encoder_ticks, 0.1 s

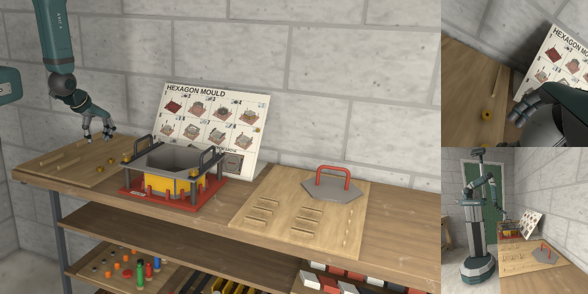R joints -82 51 126 -35 12, 103 459 128, -12 4 -99, 31 95 0, 36, tips 15 21 124, 21 72 126, 4 72 125. Torso joints 868. Base. Camera 987 -432 553, -41 84 -35, 90 44 3
1116,2629,3483,1654,2187,36,15,21,124,21,72,126,4,72,125,868,0,0,2048

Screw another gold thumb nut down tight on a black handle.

1116,2688,3453,1624,2188,36,15,21,124,21,72,126,4,72,125,868,0,0,2048
